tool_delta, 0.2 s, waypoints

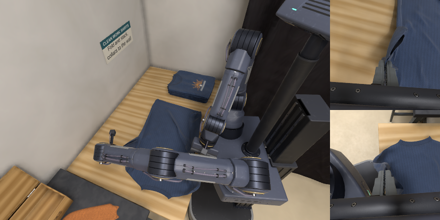R 119 764 361, -22 93 -28, -93 -12 35, 2. L -272 852 493, 12 84 54, 98 -1 -19, 3. Base. Camera 980, -3 74 67, 100 5 0

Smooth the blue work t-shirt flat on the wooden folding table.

R498513501501499501498 L500498501501501501497 B500500500
